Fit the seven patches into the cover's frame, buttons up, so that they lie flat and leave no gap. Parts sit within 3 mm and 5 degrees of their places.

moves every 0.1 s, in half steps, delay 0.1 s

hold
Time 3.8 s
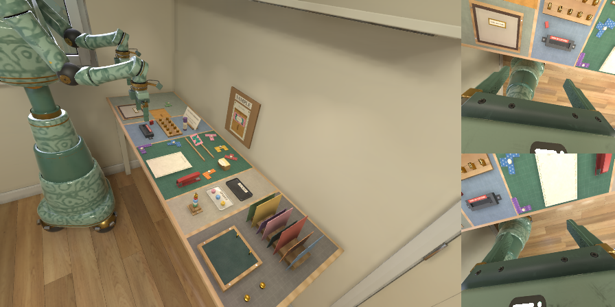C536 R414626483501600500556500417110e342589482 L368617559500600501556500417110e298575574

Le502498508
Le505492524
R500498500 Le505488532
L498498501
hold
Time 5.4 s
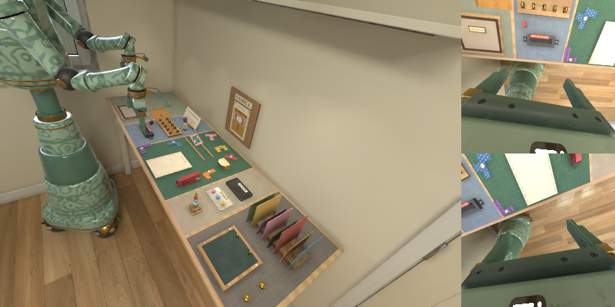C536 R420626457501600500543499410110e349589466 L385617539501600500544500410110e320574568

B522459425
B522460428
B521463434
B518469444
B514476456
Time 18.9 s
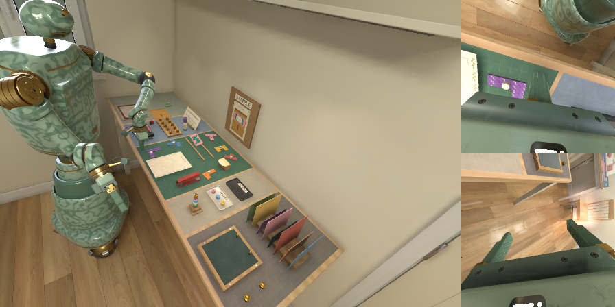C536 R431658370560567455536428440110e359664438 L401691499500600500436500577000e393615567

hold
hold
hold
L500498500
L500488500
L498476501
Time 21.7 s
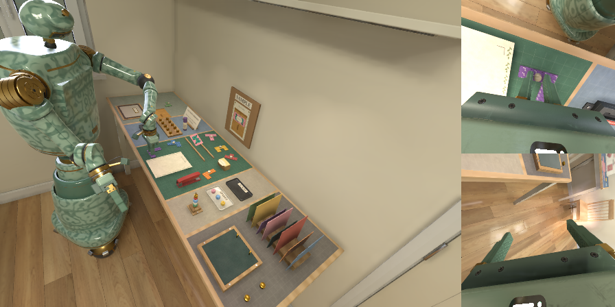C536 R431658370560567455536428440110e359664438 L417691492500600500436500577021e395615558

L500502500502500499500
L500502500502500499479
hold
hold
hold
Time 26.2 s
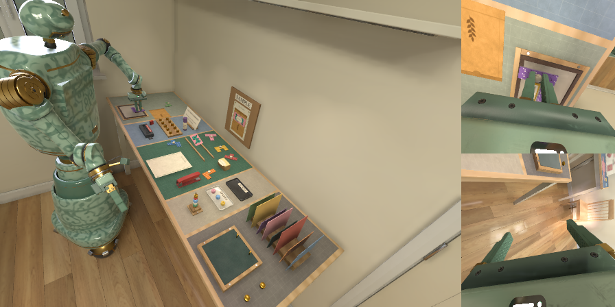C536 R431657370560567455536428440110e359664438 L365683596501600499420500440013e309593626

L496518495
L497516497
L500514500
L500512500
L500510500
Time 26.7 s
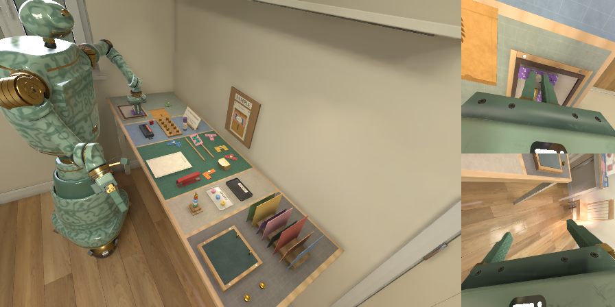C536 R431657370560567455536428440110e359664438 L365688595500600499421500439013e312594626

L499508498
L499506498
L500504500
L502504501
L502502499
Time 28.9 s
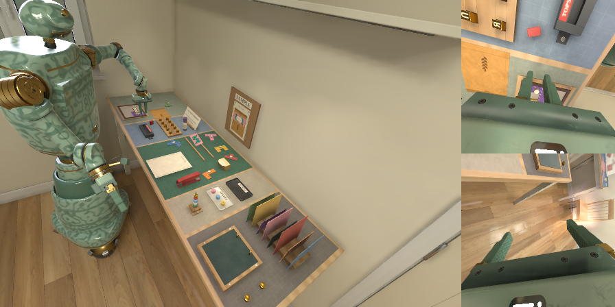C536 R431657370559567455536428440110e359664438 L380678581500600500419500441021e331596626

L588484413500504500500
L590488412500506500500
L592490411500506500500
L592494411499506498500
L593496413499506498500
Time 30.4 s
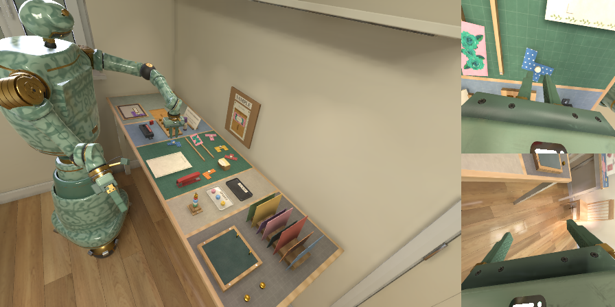C536 R431658369559567455536428440110e359663438 L441681523499600500413499451021e394605572

hold
hold
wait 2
L500500500
L500502500
L498514501
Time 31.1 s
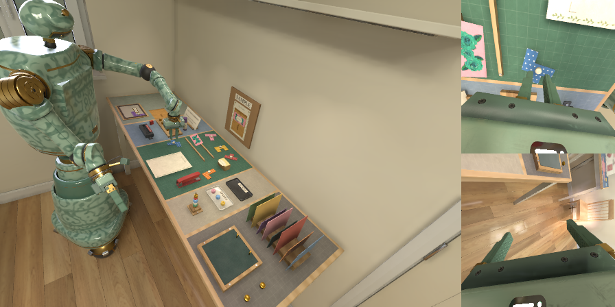C536 R431657370560567455536428440110e359663438 L441682523500600500413500451021e394605573

L498528501e500510494
L498534501499500498500
L498530501
L498524501
L498516501
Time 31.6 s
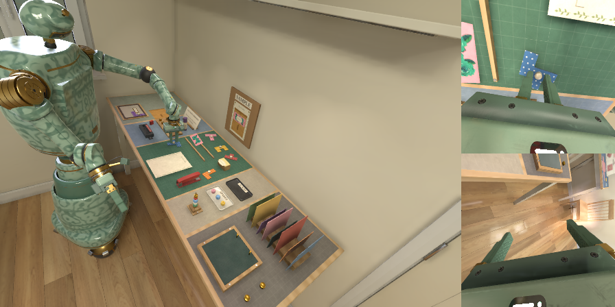C536 R431658370560567455536428440110e359664438 L441689523500600500413500451021e394608571

L498510501
L500506500
L500504500
hold
hold
L500504500500500500479
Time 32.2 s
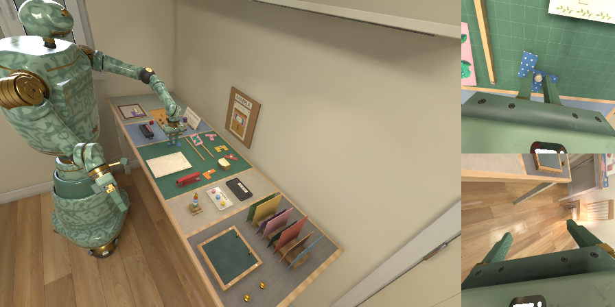C536 R431657370560567455536428440110e359663438 L441691523500600500413500451021e393610571

hold
hold
hold
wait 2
L500488500
L497470503
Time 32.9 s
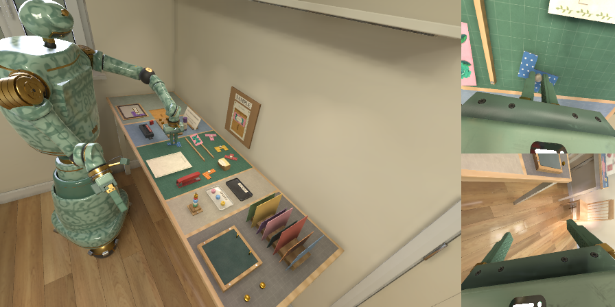C536 R431657370560567455536428440110e359664438 L441691523500600500413500451013e393610571

L486444515500492500500
L469432528500484500500
L447436552501472502500
L425448571501462502500
L412460583501456502500
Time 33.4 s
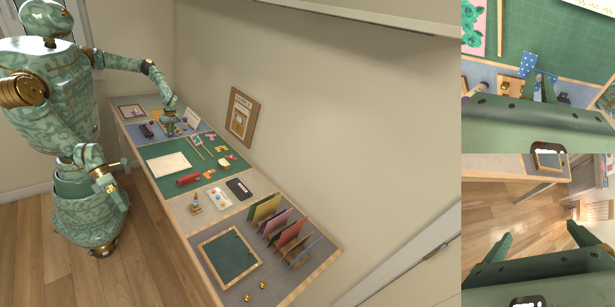C536 R431658369560567455536428440110e359663438 L433677531501600500421501439013e391601582

L407468585499454502500
L407478585499454504500
L407482585501454504500
L407486587501454502500
L407488587501454502500
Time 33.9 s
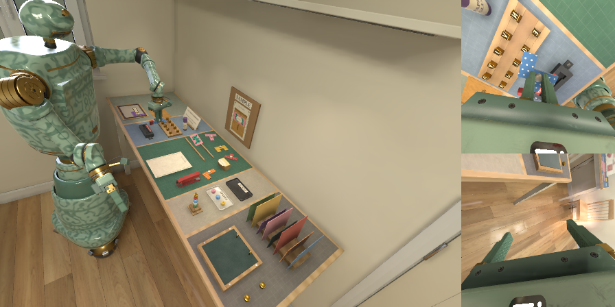C536 R431658370560567455536428440110e359664438 L410670553501600500452500412013e373593607

L405492587501452502500
L405496587501452502500
L405498587501454502500
L405502587501454502500
L405504587501452502500
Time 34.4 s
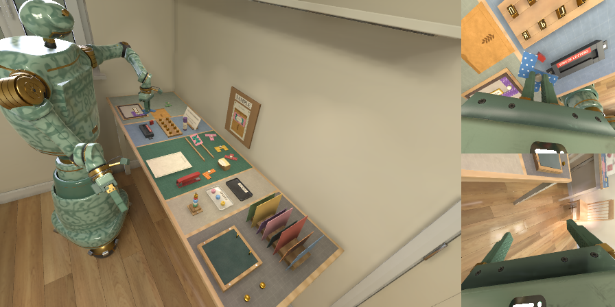C536 R431657370560567455536428440110e359664438 L386669575501600499491499400013e342592624

L405508587501452502500
L405510587502452501500e345512486
L407514587502454501500e350514474
L409520584501454502500e363512462
L409524584501454502500e377506454
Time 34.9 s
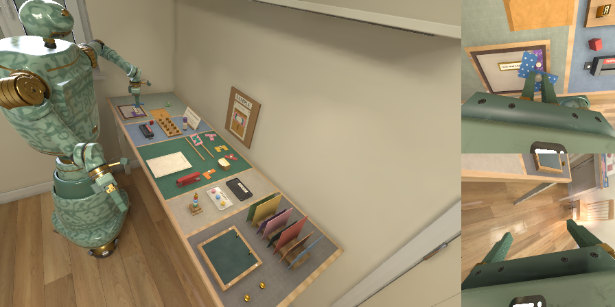C536 R431657370560567455536428440110e359664438 L362671598501600500533499406013e301595624

L412530581501456502500e395508450
L420536574502460501500
L436542559502468499500
L456544541502478499500
L475536522500488500500e489512491
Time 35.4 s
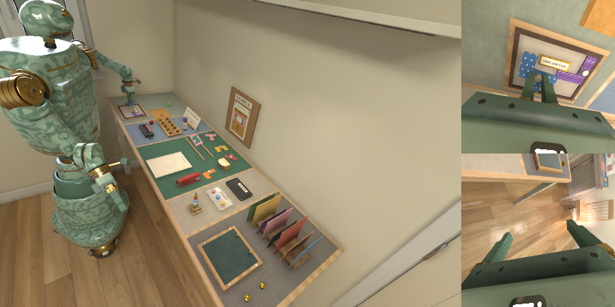C536 R431657370560567455536428440110e359664438 L342681616500600500564500423013e277597613

L490526509e499512498
Le502510499
L500504500
hold
hold
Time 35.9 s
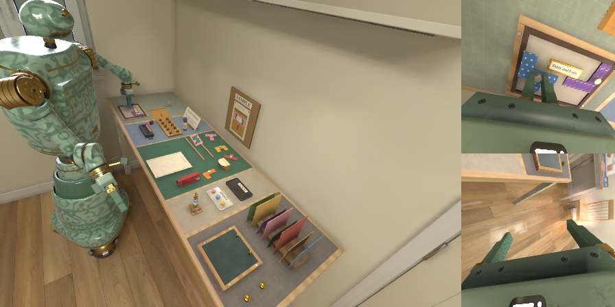C536 R431657370560567455536428440110e359664438 L340686618500600500566500425013e276600612

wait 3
L499504498
L501512496
L501514498
L502514499
L500512500
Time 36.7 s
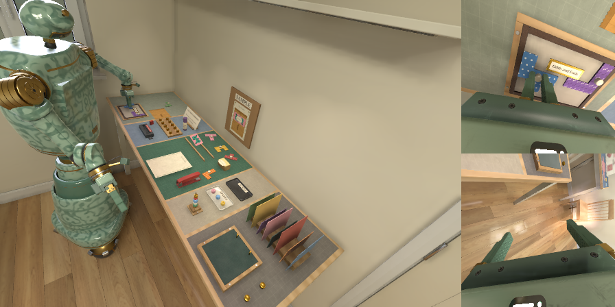C536 R431657370560567455536428440110e359664438 L341688617500600500566500425013e276600612

L500508500
L500504500
L501502502
hold
hold
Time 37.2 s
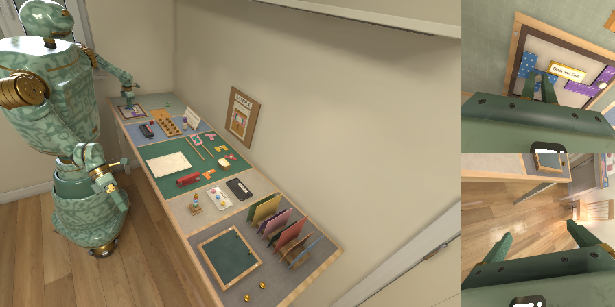C536 R431657370560567455536428440110e359664438 L341690618500600500566500425013e277601613

L500500500
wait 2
L498500501
L498502501
hold
L500500500500500500510
L499500498500500500505
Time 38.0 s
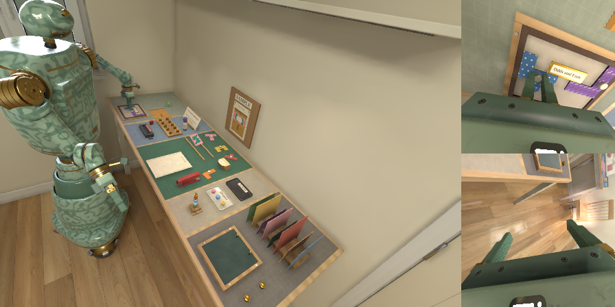C536 R431657370560567455536428440110e359664438 L341690618500600500566500425014e278601613

L499496498
L500484500500500500503
L506468505500498500500e495492497
L531454520500496500500e514490510
L560448538500494500500e544490528
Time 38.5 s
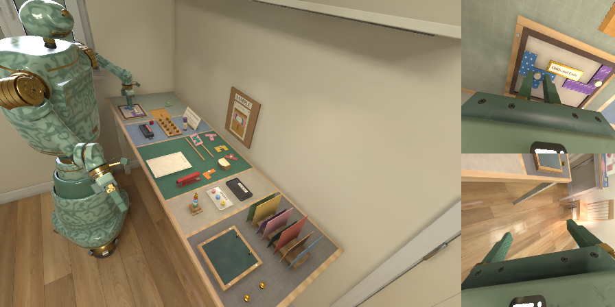C536 R431657370560567455536428440110e359664438 L342686618500600500567500425021e277600613

L588454557501492502500e576492544
L606464568500490500500e599492549
L614474574502488499500e610490544
L614482574502488499500e615488536
L614488574502490499500
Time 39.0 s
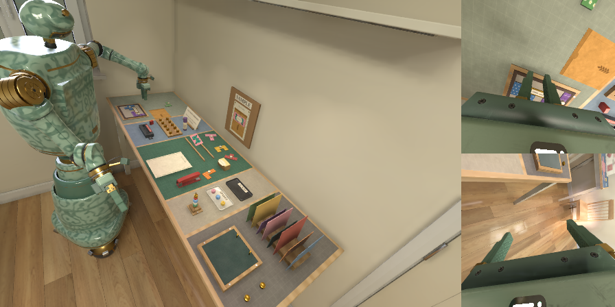C536 R431657370560567455536428440110e359664438 L367676635500600500573500431021e297597623

L613494575502490499500
L610502573502488499500
L605510571502490499500
L589518561502492499500
L568526546504494499500
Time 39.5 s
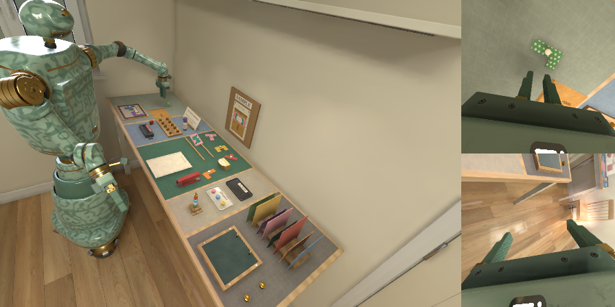C536 R431657370559567455536428440110e359664438 L396676653499600499579500438021e332593626

L535530527504496499500
L510528512
L497516505
hold
hold
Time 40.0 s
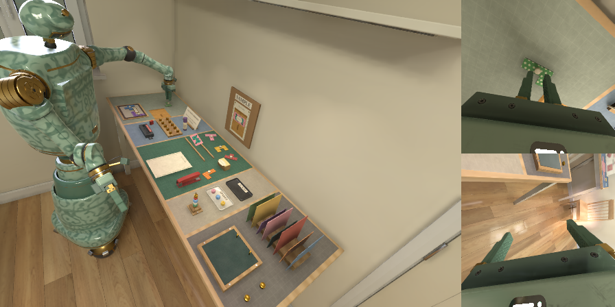C536 R431657370560567455536428440110e359664438 L402682658499600500580501440021e348597622

L498500501
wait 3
L499514498
L498530499499500498500
L498534499
L498530499
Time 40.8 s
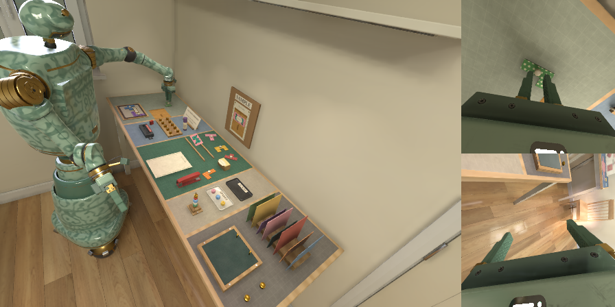C536 R431657370560567455536428440110e359664438 L402685658500600500580500440021e349598621

L498522499
L498516501
L500512500
L500508500
L500504500
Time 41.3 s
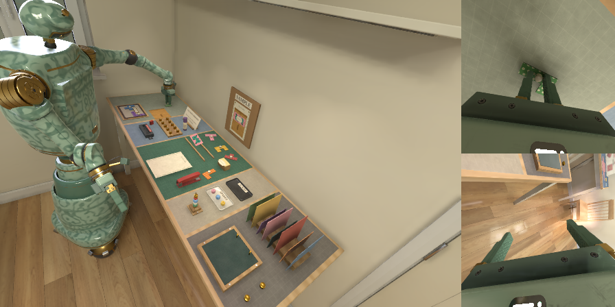C536 R431657370560567455536428440110e359663438 L402691658500600500580500440021e350602620

hold
hold
L500504500500500500479
hold
hold
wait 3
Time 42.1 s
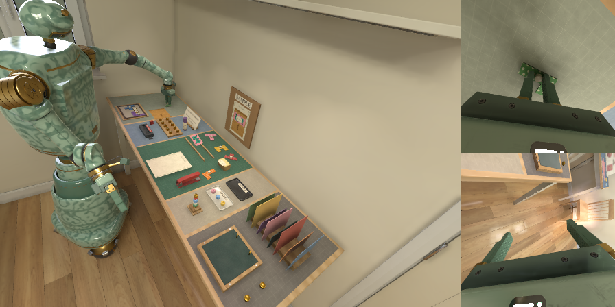C536 R431658369560567455536428440110e359664438 L402691658500600500580500441014e351602620

hold
L500504500500500500500
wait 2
L500490500
L497474497
L487458483
L468452464
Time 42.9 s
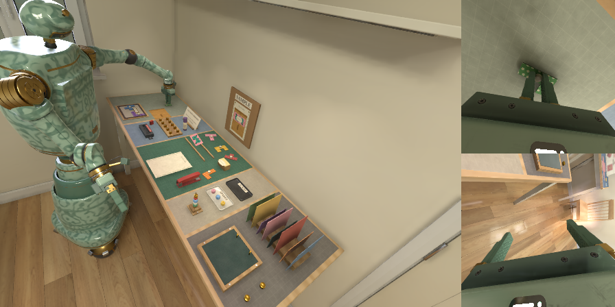C536 R431658370559567455536428440110e359664438 L402689657500600500580500440013e349600621

L447458437498502501500
L431472417
L423484406498504501500
L420490403
L420496403499502502500
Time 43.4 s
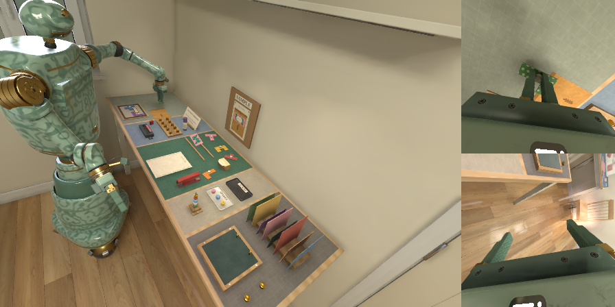C536 R431657370560567455536428440110e359664438 L388680641501600500579500439013e325594627

L420502403499502502500
L424508408499504502500
L430512415e442504486
L443518430498502501500e459506489
L457520446498502501500e475502495
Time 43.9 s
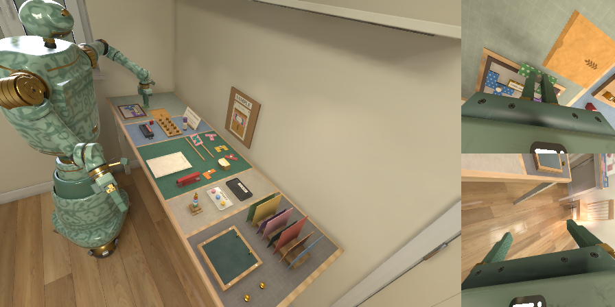C536 R431657370560567455536428440110e359664438 L369681617500600501578500437013e305595625

L474522468e494500500
L488520487e504500501
L497512497e506500500
Le502500499
L498500501
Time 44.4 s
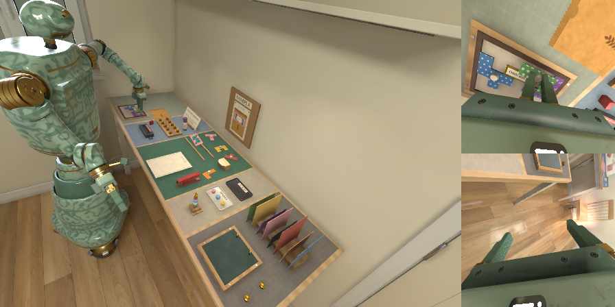C536 R431657370560567455536428440110e359664438 L363686609500600500577500436013e302595624

hold
hold
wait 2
L498504501
L498510501
L498514501
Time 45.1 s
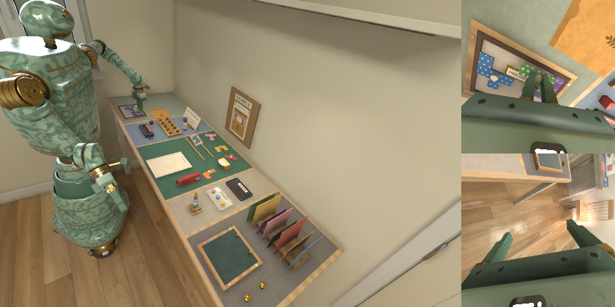C536 R431657370560567455536428440110e359664438 L363686609500600500577500436013e302595624

L500514500
L500512500e514494504
L500508500
L500504500
L498504501
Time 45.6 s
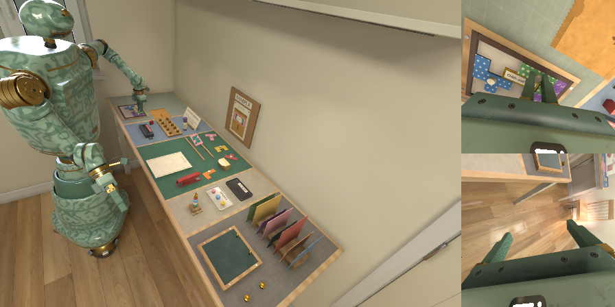C536 R431657370560567455536428440110e359663438 L363689609500600500577500436013e305594625

L500502500
hold
hold
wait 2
L500500500500500500510
L500500500500500500505
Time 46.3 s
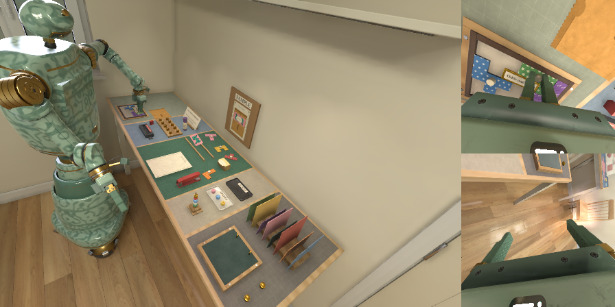C536 R431657370560567455536428440110e359664438 L363690610500600500577500436013e305594625

hold
L500500500
L500492500500500500503
L498478501
L512460492
